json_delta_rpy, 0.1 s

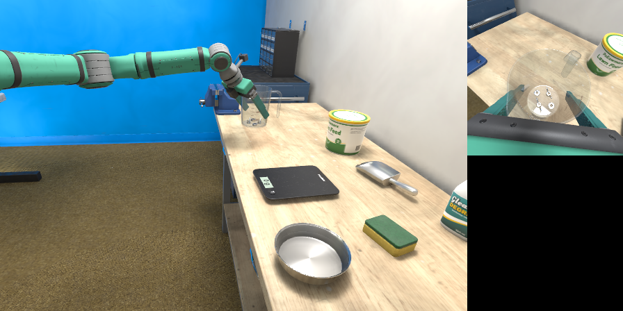R 783 526 120, 56 32 -77, 49 -87 0, 110. Camera 532 -536 454, 14 89 -44, 99 -14 3

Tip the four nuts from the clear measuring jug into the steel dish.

{"arm": {"grip": 0.78}}
